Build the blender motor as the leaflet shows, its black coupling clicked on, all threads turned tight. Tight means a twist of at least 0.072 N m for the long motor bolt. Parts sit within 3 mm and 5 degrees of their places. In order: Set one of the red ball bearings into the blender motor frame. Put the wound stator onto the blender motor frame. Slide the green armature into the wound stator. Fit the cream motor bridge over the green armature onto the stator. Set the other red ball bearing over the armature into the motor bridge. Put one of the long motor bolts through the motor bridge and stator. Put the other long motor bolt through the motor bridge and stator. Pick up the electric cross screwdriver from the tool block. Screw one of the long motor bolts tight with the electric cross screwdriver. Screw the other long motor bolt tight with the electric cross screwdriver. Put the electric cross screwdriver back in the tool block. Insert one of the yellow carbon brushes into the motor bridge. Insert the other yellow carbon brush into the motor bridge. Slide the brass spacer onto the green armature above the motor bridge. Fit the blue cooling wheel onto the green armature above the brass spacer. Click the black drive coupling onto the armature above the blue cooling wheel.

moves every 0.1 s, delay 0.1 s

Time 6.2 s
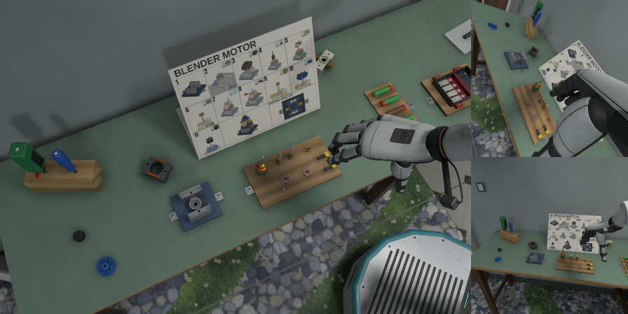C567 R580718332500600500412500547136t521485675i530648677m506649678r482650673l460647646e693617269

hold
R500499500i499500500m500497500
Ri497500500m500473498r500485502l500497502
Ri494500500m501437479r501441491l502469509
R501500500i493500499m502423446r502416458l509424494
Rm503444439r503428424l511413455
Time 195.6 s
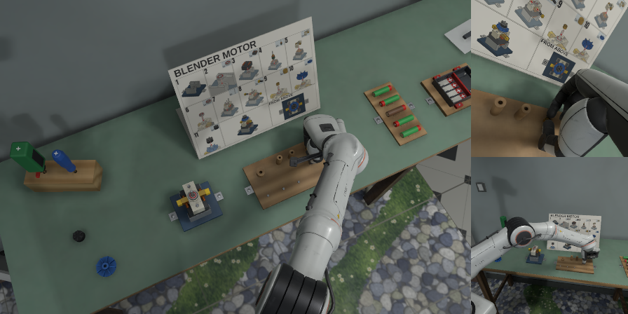C567 R560781375500600500492500600000t525552654i526580656m509561600r486557590l470556581e527672259

Ri500498499r500501496l501501497
Rm500500496r500501496l500501497
Rm500501498
R499493499r500502498
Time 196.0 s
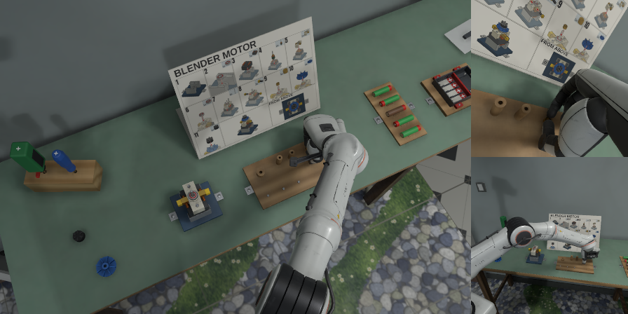C567 R560781375500600500492500600000t525552654i526580656m509562596r486558586l470557578e527672259

R498484499
R491473499501498500500
R478468497501495499500
R467467494500493499500
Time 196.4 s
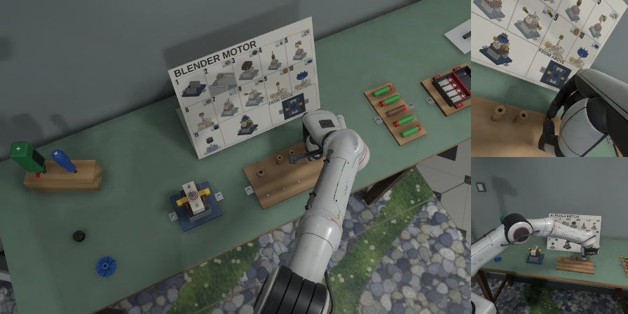C567 R557773375500600501490499600000t524552654i526580656m509563594r486559584l470557576e525668257

R461469492500492499500
R458472490500490500500i500497499
R457474488500490500500t501504498m500500498r499501498l500501498
R456475486500490500500t501505498i501496498m500501497r499501497
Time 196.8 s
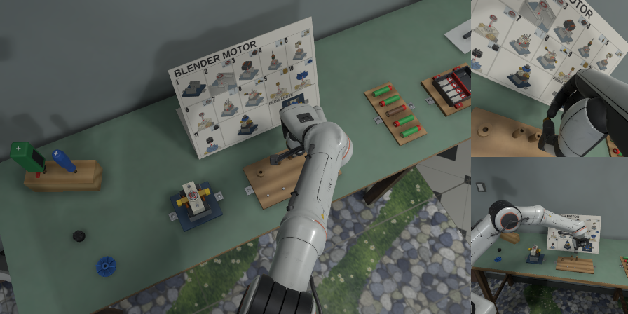C567 R540760371502600502477499597000t524552654i526580657m509563594r486559584l470557576e518655252

R456477484500490500500i501495498m500501496l500501497
R456478482499489501500t501506497i501494497r500501498l500501498
R456480480499489501500r500501498
R456482478500489500500m500500499
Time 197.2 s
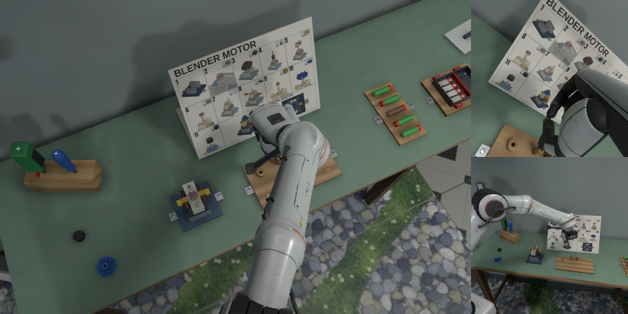C567 R521750364502600503462498593000t525552654i526580657m509564590r486560581l469559573e510643245

R456483475500489501500
R458485472499490501500
R459487471499490501500
R459489470499489501500
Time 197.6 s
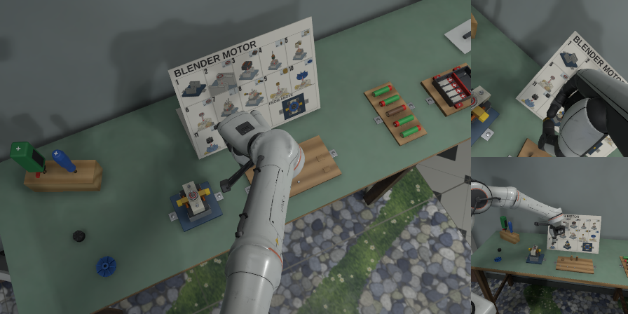C567 R503744353502600504448498586000t525552654i526580657m509564590r486561580l469559573e503634236

R460491469499490501500
R462495468498490501500
R465497470498491501500
R470502474497492501500
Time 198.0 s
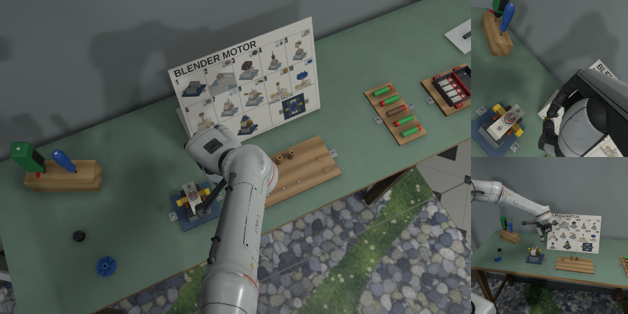C567 R488740342502600504437498578000t525552654i526580657m509564590r486561580l469559573e497627227

R476508479497493502500
R485512486497496502500
R493513493
R499511497t500505498l501500499
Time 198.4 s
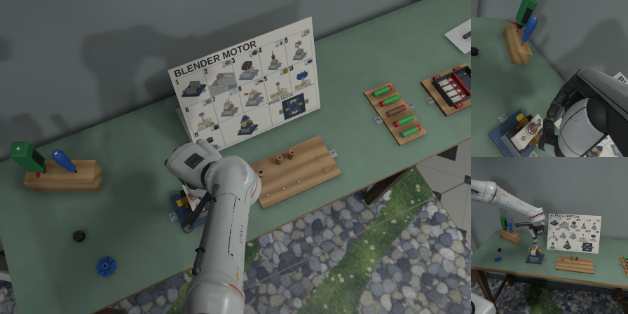C567 R477743333500600501430500572000t525552654i526580657m509564590r486561580l469559573e494625224

Rt500503499i501496499l501500500
Ri501497499m500500502r500500502l501499501
Rm500499503r500499503l501499503
Rm500499504r500499503
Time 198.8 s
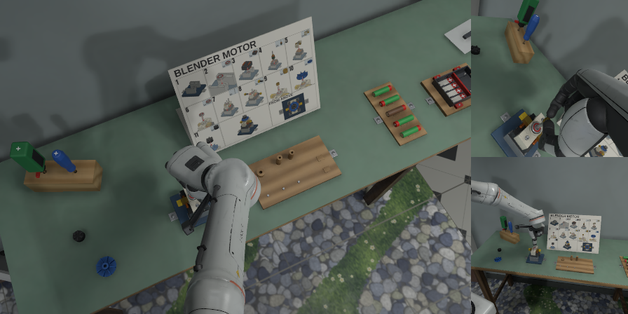C567 R477746332500600500430500572000t525552655i526580657m509564590r486561580l469559573e494626225

Rr500499502l501499502
hold
R501500499500499500500
hold
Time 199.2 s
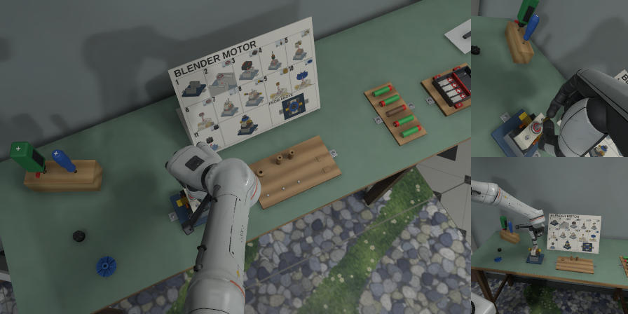C567 R477746332500600500430500571000t525552655i526580657m509563594r486559583l470558576e494626225

R501499499500500500500
hold
hold
R500500499
R500502498502500502500
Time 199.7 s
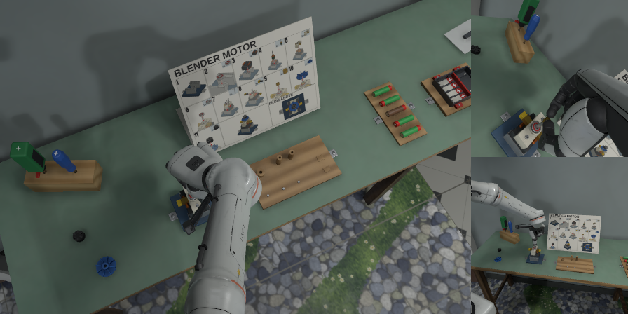C567 R477746332500600500430500571000t525552655i526580657m509563594r486559583l470558576e494626225

R501504498503500504500
R502504499503500504500i500497498m500500501r500500501l500500501
R501503499
R500503499
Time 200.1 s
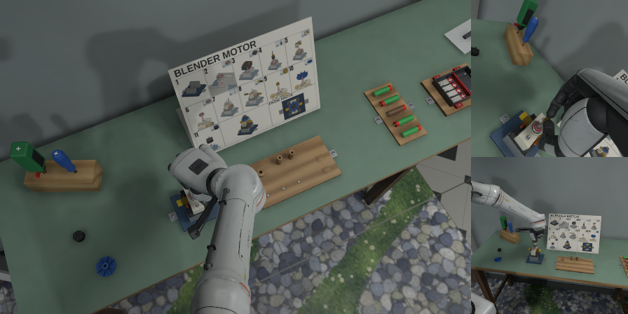C567 R477748332495600503430494571000t525552655i526580657m509562594r486559584l469557576e495627226

R500503499l501500500
R500503499
R500503499
R500502499
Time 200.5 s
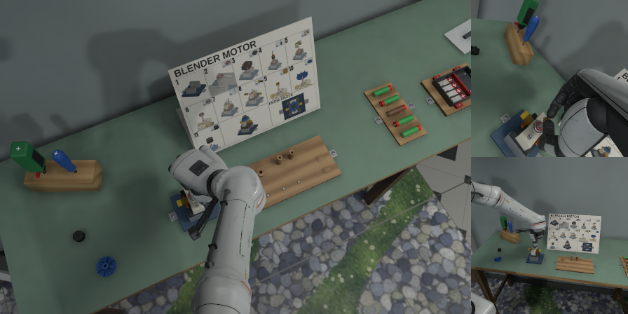C567 R477750332495600503430494571000t525552655i526580657m510562594r486559584l470557576e496627227

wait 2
Rt500502499i500498499
Rt500501500i500499500
Rt500499500i500501500
Rt500498500i500502500
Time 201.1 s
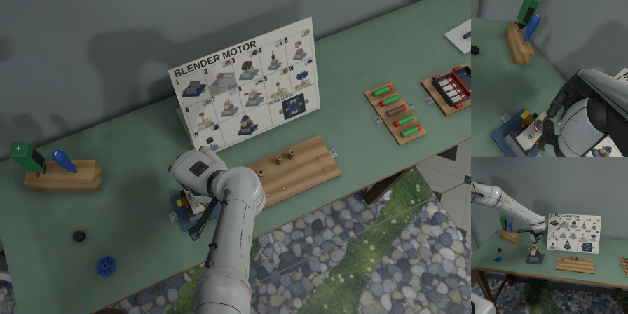C567 R477751332495600503430494571000t524552655i526580657m510562594r486559584l470557576e496627227

Rt500497500i500503500
Rt500497500i499504500m500500503r500500503l500499502
Rm500498505r500498506l501498504
Rm500498506r500498507l501497504
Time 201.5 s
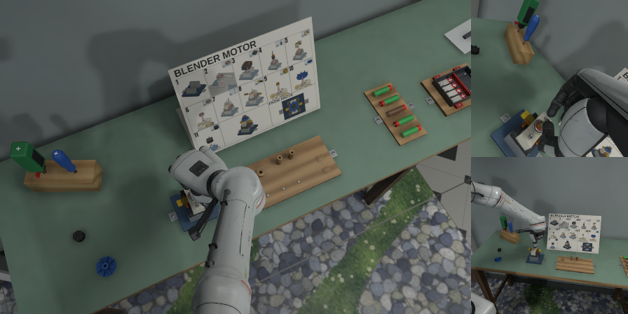C567 R477751332495600503430494571002t524549655i526583657m509562595r486559585l470557577e496627227

Rm499498505r500498505l501498504
Rm499500503r500500503l500500503
Rm500500503r500500502l500500502
Rm500501503l500501502
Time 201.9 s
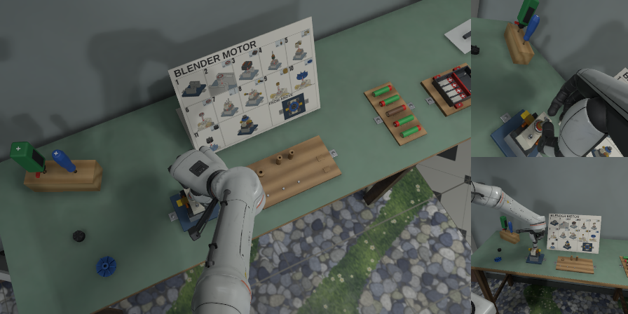C567 R477751332495600503430494571003t524548655i525585657m509560602r486557592l470554582e496627227

R501498499
R501493499m500501502
R500489499m500501502
R500488499
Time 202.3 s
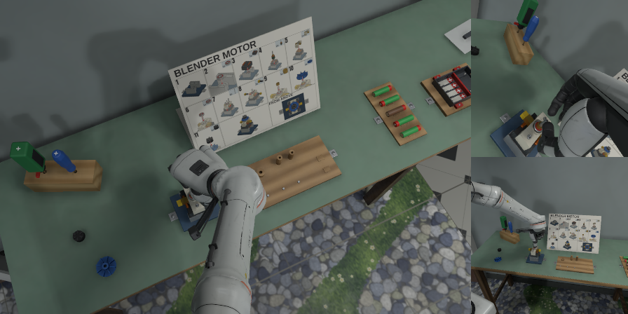C567 R477750332495600503430494571003t524548655i525585657m509561604r486557593l470555584e496627227

R500489498
hold
R500498499
hold
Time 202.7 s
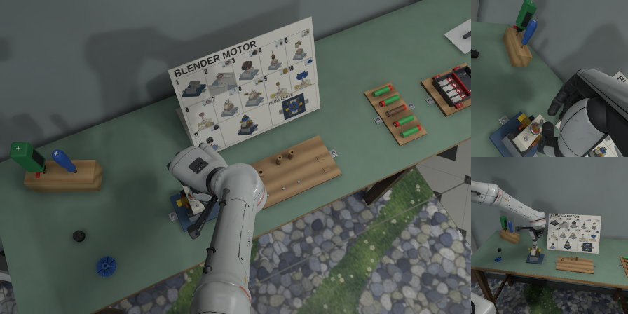C567 R477746332495600503430494571004t524548655i525585657m509561605r486557593l470555584e495626224

hold
R492501493500497500500t500497500i500503499
R482504486499493499500t500491500i499508499
R472507480499489498500t499486500i498513499
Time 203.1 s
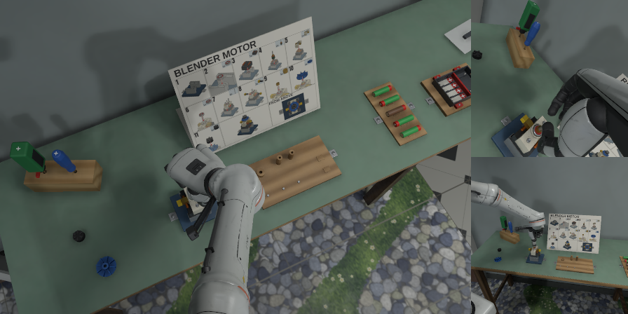C567 R474746330495600503427495569006t524547655i525587657m509561606r486557593l470555584e495626224

R465509476500485498500t499486502i498513500
R463511473500483498500
R463510473499482499500t500496499
R464511473499482499500t500499498
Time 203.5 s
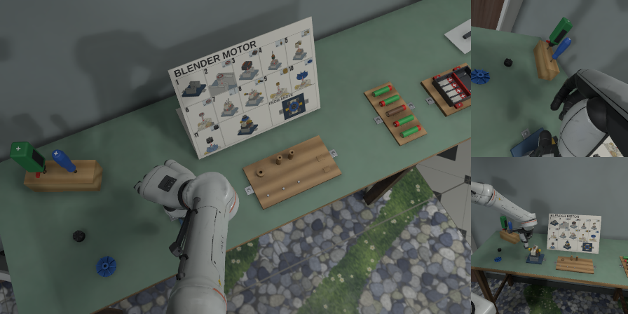C567 R460751320499600502414498551028t523532656i523601656m509562606r486557593l470555584e491625223

R465511475500482499500
R467511476500482500500
R468512476500482500500
R468513476500482500500
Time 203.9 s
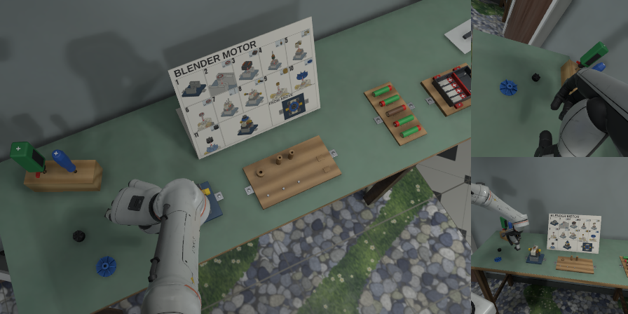C567 R444756309500600502403500525028t523532654i523601656m509562606r486557593l470555584e486626225

R467513476500482500500
R467514476500482501500
R468515477499482501500
R469518477499482501500
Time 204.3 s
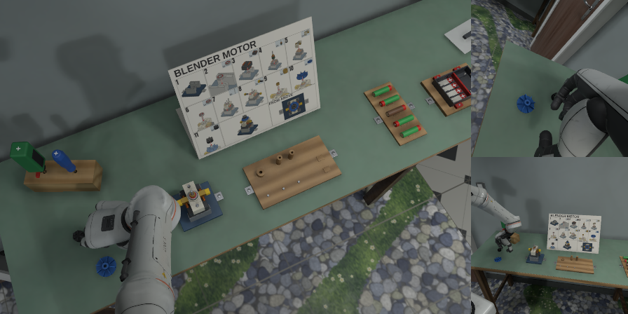C567 R430762298501600502400501497028t523532654i523601656m509562606r486557593l470555584e481628228

R472519479499484501500
R478520484498488501500
R485521489498491501500
R492519494499495501500
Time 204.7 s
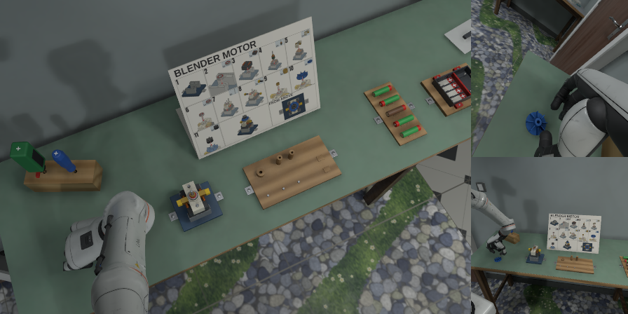C567 R418771290501600500403501475028t523532654i523601656m509562606r486557593l470555584e473633234

R498515497
R501507499500500501500
hold
hold
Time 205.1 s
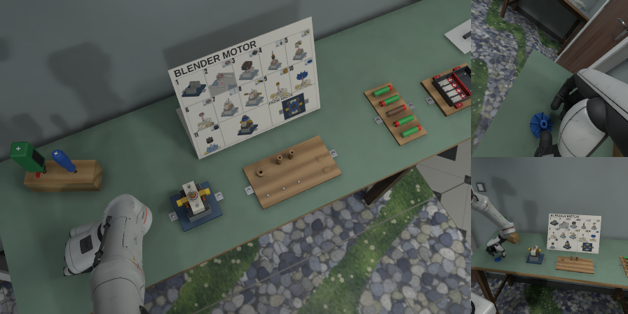C567 R417777289500600499404500472028t523532654i523601656m509562606r486557593l470555584e471637238

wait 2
R501508500
R501516500
R501518499
R501512499
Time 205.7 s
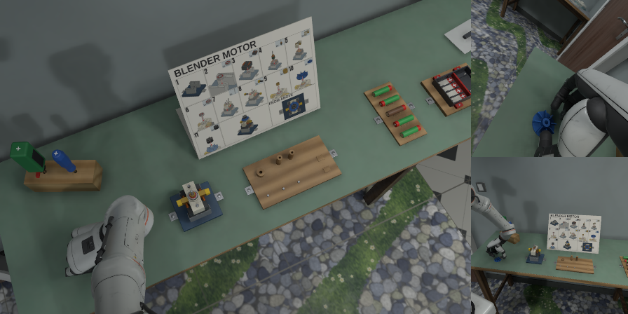C567 R417781289500600499404500472028t523532654i523601656m509562606r486557593l470555584e470639240

R501506499
hold
R501500499
hold
Rt500505500i500497500
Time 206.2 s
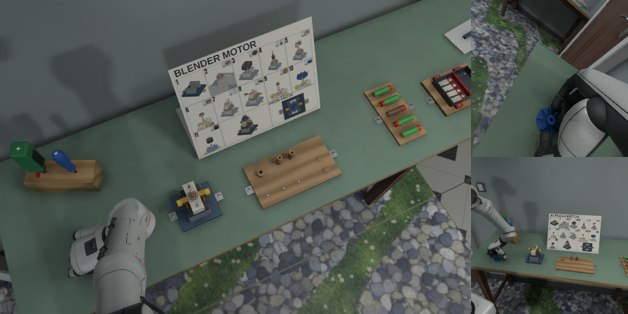C567 R417784289500600499404500472028t523532654i523601656m509562606r486557593l470555584e470640242

Rt501508500i501495500
hold
Rt500502500i500499500m500500499
Rt500504498i500496498m500500497r499500498l500500498
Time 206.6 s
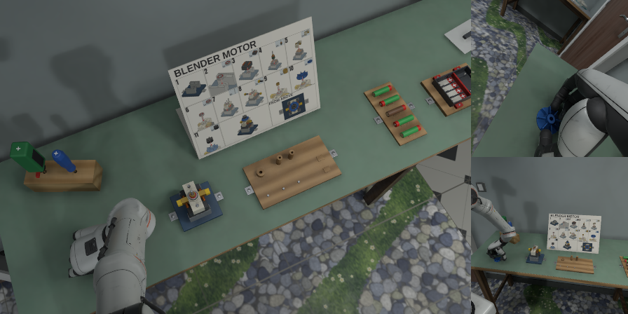C567 R417784289500600499404500472025t524534655i523601657m509562605r486557593l470555584e470640242

Rt500506498i500494498m500499495r500500496l501501496
Ri501494498r500500496
Rm500500495r500500496l501501496
Rm500500495r500500496l501501497
Rr500500496l501501497
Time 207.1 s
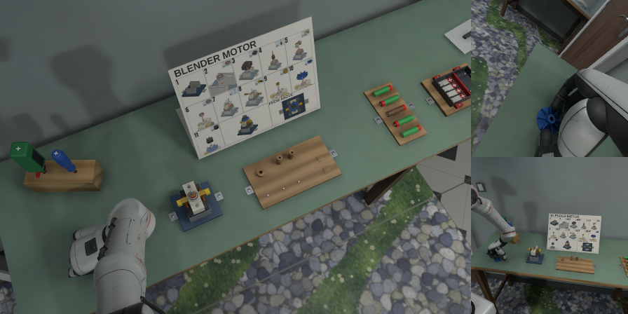C567 R417784289500600499404500472025t523534655i523601656m509561599r486557588l470556579e470640242

Rm500500496r500501496l500501497
R501498499m500500496r500501496l500501497
R501488500
R503477503501502500500m500501496r499501497l500501497
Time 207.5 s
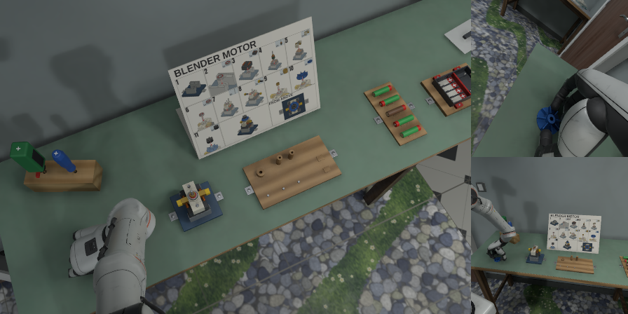C567 R417784289500600499404500472025t523534655i523600656m509561594r486558583l470558575e470640242

R511469512502507500500
R520467521502512499500t501506498m500501497r499502498l500501498
R527467527502516499500m500502498r500502498
R531469530502518499500
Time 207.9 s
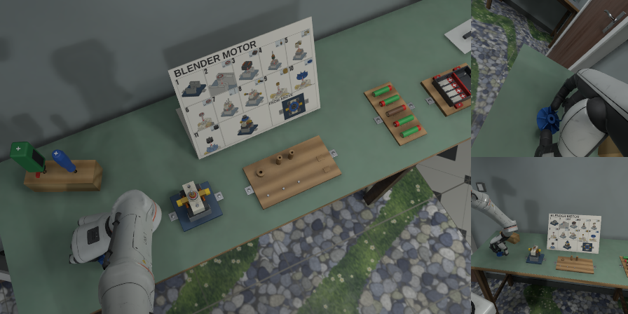C567 R423771297501600502401501485026t523534655i523600656m509562590r486559581l469559573e474634236

R533473529501518499500r500502499
R534475528500518499500
R534477525500518499500
R535477524501519499500
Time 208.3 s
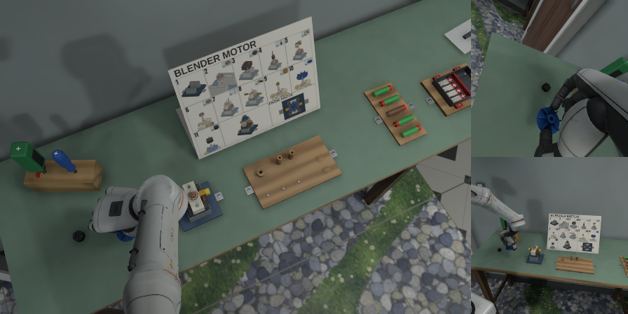C567 R437759310502600502401502513027t524534655i523600656m509564589r486561580l469559572e482629230

R537478523501519499500
R538479521500518500500
R540480521500518500500
R540481520500518500500
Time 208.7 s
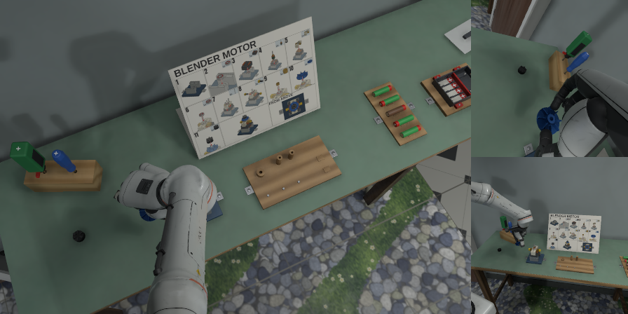C567 R453750320502600502409501541027t524534655i523600656m509564589r486561580l469559572e487626226

R541483519500518500500
R541486518500516500500
R536494515500513500500
R528503512499510500500
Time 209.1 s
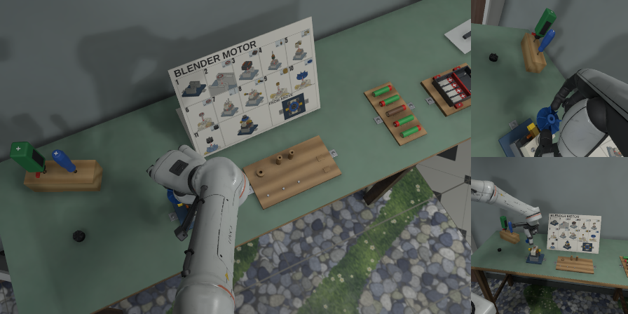C567 R471743329501600500422500563027t524534655i523600656m509564589r486561580l469559572e492625223

R516510506499506500500
R506512501499503499500
R500508499500501499500
hold
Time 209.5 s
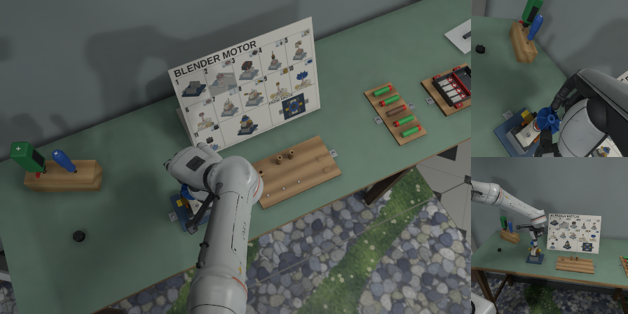C567 R477747331500600498428501569027t524534655i523600656m509564589r486561580l469559572e495627226

hold
hold
R500500499
R500502499
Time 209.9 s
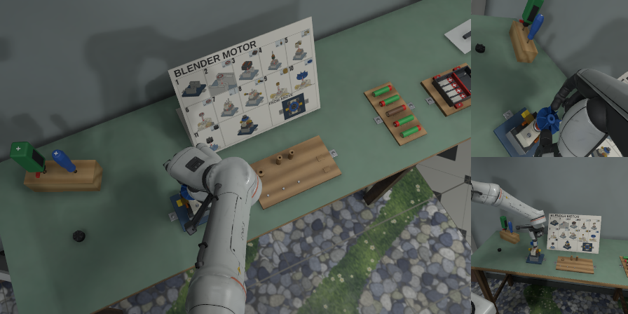C567 R477748331501600499428501569027t524534655i523600656m509564589r486561580l469559572e494627226

R500504499
R500505499
R500504499
R500503498
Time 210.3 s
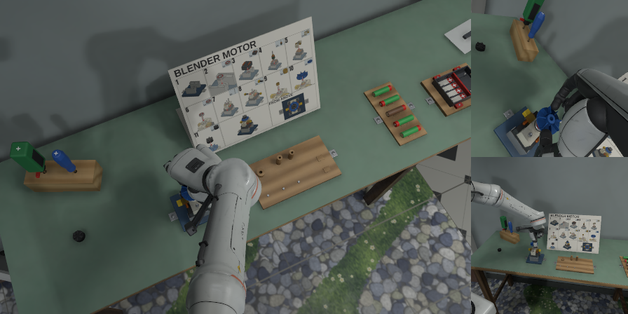C567 R477750331501600499428501569027t524534655i523600656m509564589r486561580l469559572e495627227

R500503498
R501504499
R501504499
R500503499
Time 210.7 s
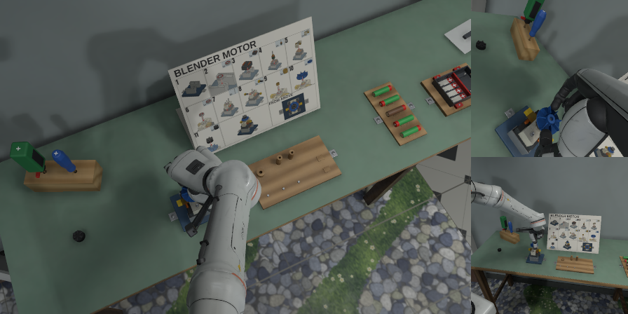C567 R477752331501600499428501569027t524534655i523600656m509564589r486561580l469559572e495628228

R500503499
R500504499
R500504499
R500504499
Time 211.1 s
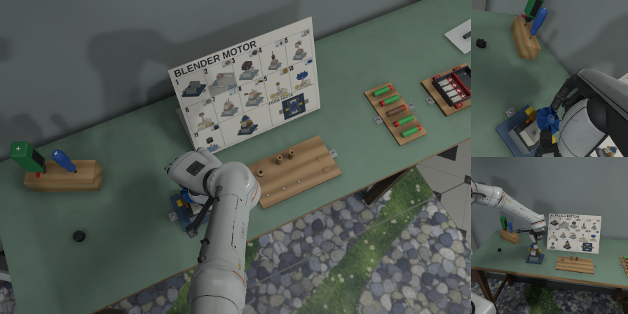C567 R477754331501600499428501569027t524534655i523600656m509564589r486561580l469559572e495628229

R500504499
R501503499
hold
hold
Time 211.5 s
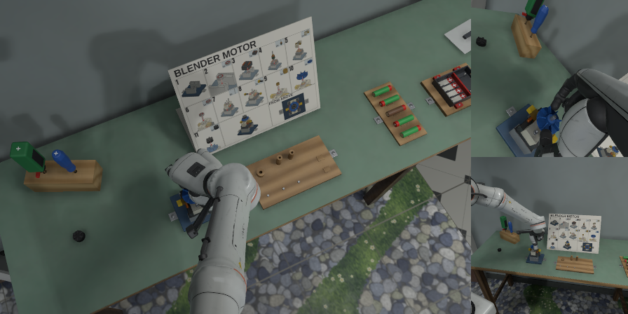C567 R477756331501600499428501569027t524534655i523601656m509564589r486561580l469559572e495629230

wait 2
Rt500505498i500496499
Rt500502500i500498500
Rt500499500i500501500
Rt500498500i500501501
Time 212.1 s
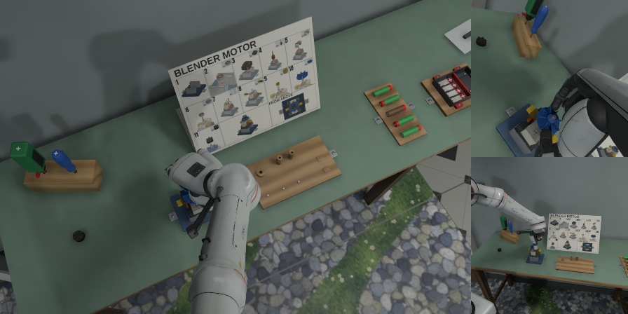C567 R477755331501600499428501569027t523534655i523601657m509564589r486561580l469559572e495629230

Rt500497500i499502503
R500499499t499497502m500499503r500499502l500499502
Ri500500501m500499508l501497504
Ri500499499m500499508r500495505l501496504
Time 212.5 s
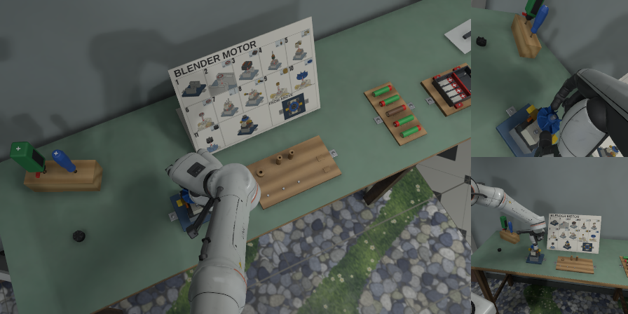C567 R477756331501600499428501569030t523531656i523603659m509563591r486560581l469559573e495629230

R500499499m500499507r500497505l501497504
Ri500500499l501500502
R500498499l501501502
R500493499r500501502
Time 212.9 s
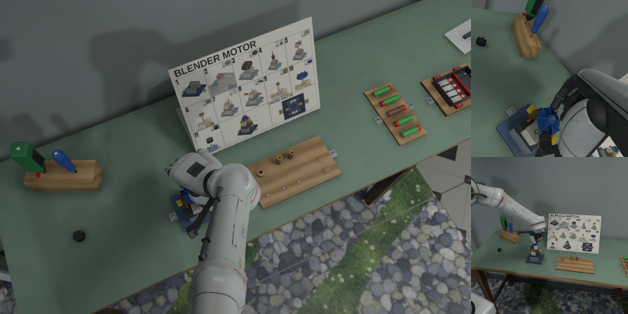C567 R477756331501600499428501569030t523531657i523602658m509562599r486557586l470556578e495629230

R500486499m500500501r500500502l500500502
R500481499m500500503r500500503l500500502
R501479499m500500504r500500503l500500502
R501481499m500500504r500500503l500500502
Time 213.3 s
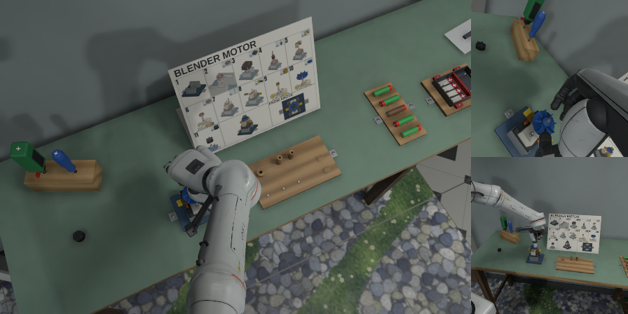C567 R477749331501600499428501569030t522531657i523602658m509562601r486557589l469556580e495628228

R500485499500499500500m500500503r500500503l500500502
R500491499r500500503l501500503
hold
Rm500500501
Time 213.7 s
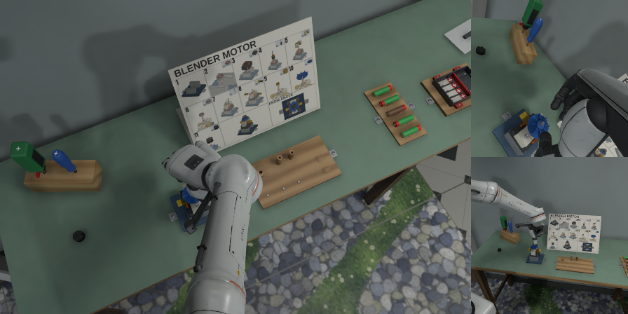C567 R477744331501600499427501568030t522531657i523602658m509562605r486557593l470556583e494626225

Rl500500501
Rr500500501
Rt501497503i500505506m499500504
Rt501486514i501518517m498505528
Rt503469520i504534520m498535560
Rt501461515i506536512m500569564
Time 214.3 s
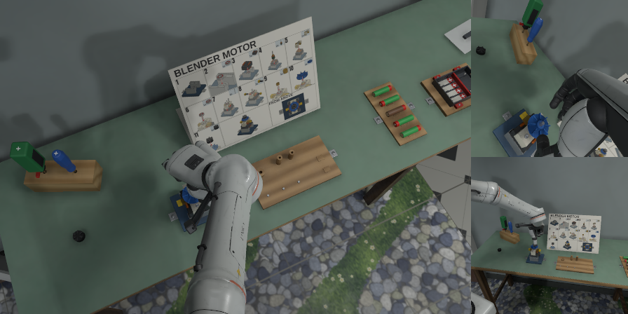C567 R477744331501600499427501568045t523522666i523615671m507562623r486557594l470556585e494626225

Rt500469505i507525502m502580542
Rt497484499i507510499m502548513
Rt497494498i505504499m501525500
hold
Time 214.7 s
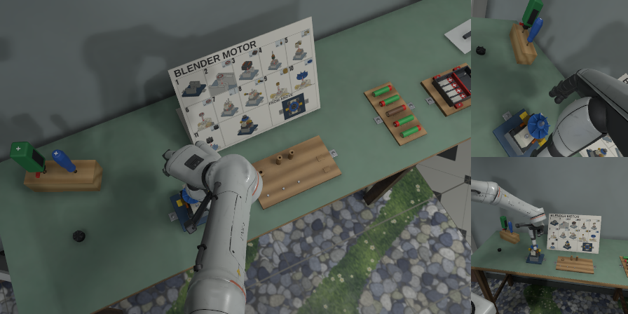C567 R477744331501600499427501568136t524486676i531647678m509640679r486557594l470556585e494626225

hold
Rm500502500
Rt500506502i500498501m500497501
R495500498t500512501i500492501m500491500
